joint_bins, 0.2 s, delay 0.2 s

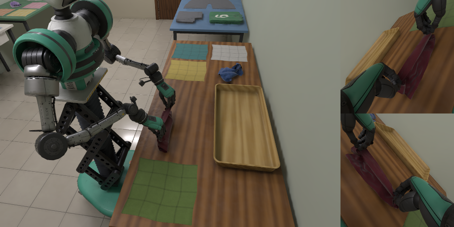R joints 8 43 -49 119 8 -59 42, 360 -95 855, 1 1 -100, 94 33 1, 0, tips 15 48 121, 20 59 125, 4 56 124, -13 53 122, -27 55 110. L joints -8 29 -22 117 21 -58 2, 372 130 852, 0 1 -100, -87 49 0, 0, tips 14 -47 122, 21 -55 125, 4 -56 125, -13 -51 122, -28 -53 110. Torso joints 381. Base. Camera 575 -858 1680, -14 74 -66, 99 15 -3

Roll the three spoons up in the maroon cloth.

124 130 127 128 125 133 129 0 128 128 128 128 128 128 128 128 128 128 128 128 128 128 128 123 127 128 129 122 131 131 0 128 128 128 128 128 128 128 128 128 128 128 128 128 128 128 128 128 128 128
